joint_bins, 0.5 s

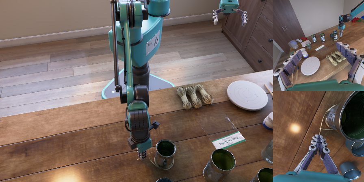R joints 53 63 119 3 90 65, 461 -735 42, 4 3 -100, 88 -47 2, 1. L joints -1 19 144 79 66 92, 540 -60 324, 39 -90 -17, -92 -39 -3, 116. Torso joints 113. Camera 675 -1116 928, -35 56 -75, 85 53 0

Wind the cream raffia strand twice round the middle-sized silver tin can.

127 147 110 137 127 59 1 128 128 128 128 128 128 255 128
